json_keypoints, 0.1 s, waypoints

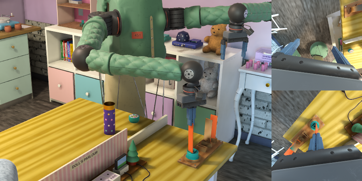R 979 -159 175, 10 0 -100, 3 -100 1, 1. L 700 229 338, 0 0 -100, 0 -100 0, 110. Base. Camera 2238 -948 873, -86 37 -36, 39 92 1
{"right": {"points": [967.4, -158.5, 294.5, 978.7, -148.3, 175.0, 979.3, -169.6, 175.1]}, "left": {"points": [700.1, 228.5, 457.7, 699.9, 163.6, 337.6, 699.8, 293.6, 337.7]}, "base": [0.0, 0.0, 0.000]}

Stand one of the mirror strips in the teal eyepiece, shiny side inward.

{"right": {"points": [962.9, -158.5, 287.6, 974.1, -148.3, 168.1, 974.9, -168.7, 168.2]}, "left": {"points": [700.1, 228.3, 457.6, 700.0, 163.5, 337.5, 699.9, 293.5, 337.7]}, "base": [-0.2, -0.1, 0.000]}
